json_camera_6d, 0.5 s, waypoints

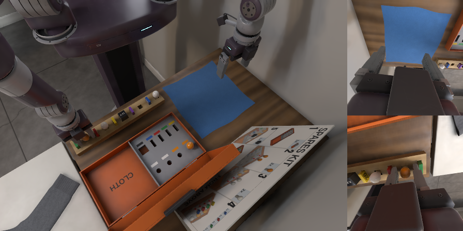R -312 77 712, 0 48 88, -80 53 -29, 38. L 200 -162 679, 0 48 88, -87 44 -24, 94. Base. Camera 710, 0 -48 -88
{"right": {"position": [-0.312, 0.077, 0.712], "rotation": [0.605, 0.699, -0.381, -0.796, 0.531, -0.290], "gripper": 0.038}, "left": {"position": [0.200, -0.162, 0.679], "rotation": [0.497, 0.764, -0.411, -0.868, 0.436, -0.239], "gripper": 0.094}, "base": [0.000, 0.000, 0.000]}

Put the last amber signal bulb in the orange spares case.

{"right": {"position": [-0.312, 0.078, 0.714], "rotation": [0.605, 0.698, -0.383, -0.796, 0.530, -0.291], "gripper": 0.015}, "left": {"position": [0.200, -0.162, 0.679], "rotation": [0.497, 0.764, -0.412, -0.868, 0.436, -0.239], "gripper": 0.094}, "base": [0.000, 0.000, 0.000]}
